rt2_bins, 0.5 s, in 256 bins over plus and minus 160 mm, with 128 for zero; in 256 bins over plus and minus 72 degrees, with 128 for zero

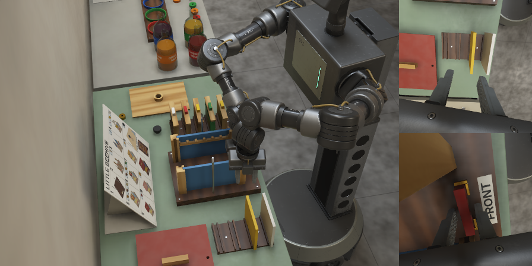R 403 34 814, 0 -1 -100, -98 18 0, 30. L 509 311 1085, 0 0 -100, -94 35 0, 40. Base. Camera 958 1213 2382, -21 -65 -73, -94 35 -3

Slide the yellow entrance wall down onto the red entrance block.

0 123 111 198 128 128 138 96 117 132 70 128 128 136 162 128 128 128
